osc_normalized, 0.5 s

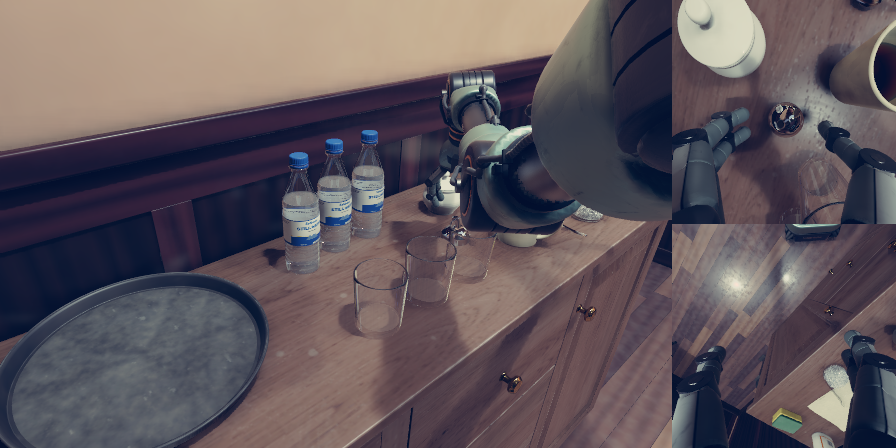R 656 -238 181, 0 0 -100, 0 100 0, 126, tips 0 -75 146, 12 74 147, -12 74 147. L 711 211 75, 23 -8 -97, -49 -87 -4, 75, tips 0 47 145, 12 -46 147, -12 -46 147. Camera -102 368 461, 87 10 -48, 11 -99 0

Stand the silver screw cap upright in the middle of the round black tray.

[-0.001, 0.000, 0.001, 0.000, 0.000, 0.000, -1.00, 0.000, 0.000, 0.000, 0.000, 0.000, 0.000, 0.000, 0.000, 0.000, -0.018, -0.002, -0.170, -0.013, -0.004, 0.000, -0.02, 0.000, -0.058, 0.000, 0.000, 0.044, 0.000, 0.000, 0.044, 0.000]
